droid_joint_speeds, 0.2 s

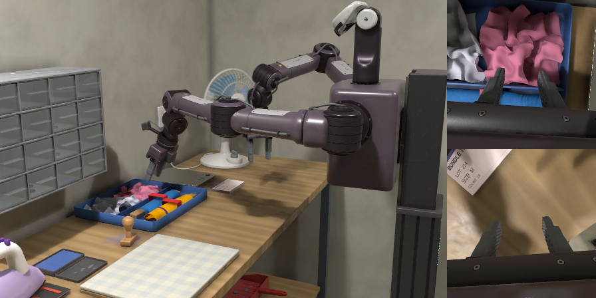R joints 126 44 -117 117 -78 22 21, 427 -185 947, 0 0 -100, -67 -74 0, 57. L joints 92 1 -89 38 -70 -14 -58, 727 27 908, 44 -2 -90, -5 -100 0, 46. Torso joints 647. Base. Camera -156 1450 1405, 39 -89 -24, -92 -40 -1

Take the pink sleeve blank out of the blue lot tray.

[0.00, 0.00, 0.00, 0.00, 0.00, 0.00, 0.00, 0.49, -0.03, -0.01, -0.02, -0.04, 0.03, 0.00, -0.02, 0.61, 0.000, 0.000, 0.000, 0.00]
